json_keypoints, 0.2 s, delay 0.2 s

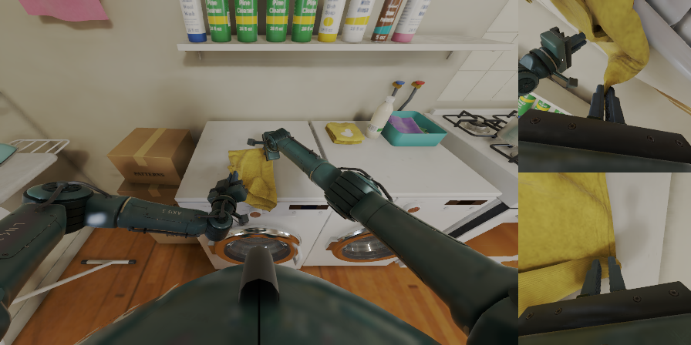R 735 -30 875, 65 18 -74, 72 17 68, 13. L 529 88 927, 99 -7 -16, 0 92 -40, 5. Base. Head 0 45. Camera 110 0 1359, 71 0 -71, 0 -100 0
{"right": {"points": [656.9, -51.1, 963.3, 723.2, -32.8, 863.6, 747.2, -27.1, 886.2]}, "left": {"points": [410.3, 96.0, 946.0, 528.5, 99.2, 922.1, 528.6, 76.5, 932.0]}, "base": [0.0, 0.0, 0.000], "head": [0.000, 0.784]}

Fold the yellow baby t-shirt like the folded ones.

{"right": {"points": [657.1, -51.2, 962.7, 723.4, -32.9, 862.9, 747.4, -27.1, 885.5]}, "left": {"points": [409.0, 78.0, 933.8, 528.9, 84.4, 921.9, 527.7, 58.0, 925.1]}, "base": [-0.1, 0.0, 0.000]}
